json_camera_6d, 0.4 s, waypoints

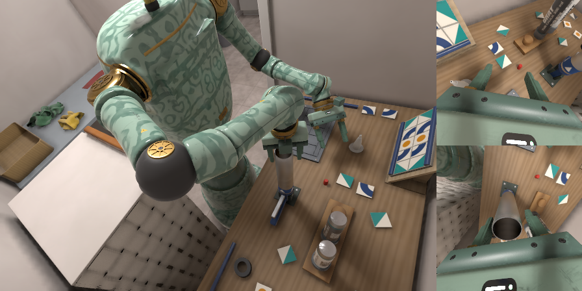R 195 31 635, 27 59 76, 96 -11 -26, 65. L 415 -13 782, 29 96 3, -95 29 10, 70. Base. Camera 843, -27 -58 -77
{"right": {"position": [0.195, 0.031, 0.635], "rotation": [0.066, -0.802, 0.593, 0.960, -0.110, -0.256], "gripper": 0.065}, "left": {"position": [0.415, -0.013, 0.782], "rotation": [-0.092, 0.056, -0.994, -0.952, 0.287, 0.105], "gripper": 0.070}, "base": [0.000, 0.000, 0.000]}

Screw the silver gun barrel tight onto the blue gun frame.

{"right": {"position": [0.195, 0.031, 0.635], "rotation": [-0.018, -0.791, 0.611, 0.965, -0.174, -0.198], "gripper": 0.040}, "left": {"position": [0.414, -0.013, 0.782], "rotation": [-0.092, 0.056, -0.994, -0.952, 0.287, 0.105], "gripper": 0.070}, "base": [0.000, 0.000, 0.000]}
